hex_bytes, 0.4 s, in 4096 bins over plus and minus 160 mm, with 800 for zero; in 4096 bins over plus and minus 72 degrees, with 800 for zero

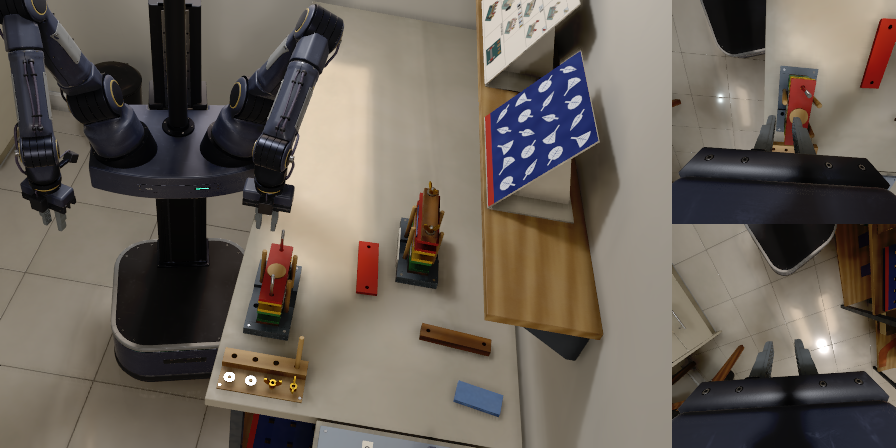R -498 1356 1211, 0 100 -1, 93 0 -37, 30. L 0 1293 1206, 0 100 0, 99 0 -12, 24. Base. Camera 1535, 9 72 68, 99 -13 0

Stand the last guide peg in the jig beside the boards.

8068027FB800800800BAE803806801800800800C9283B77383F
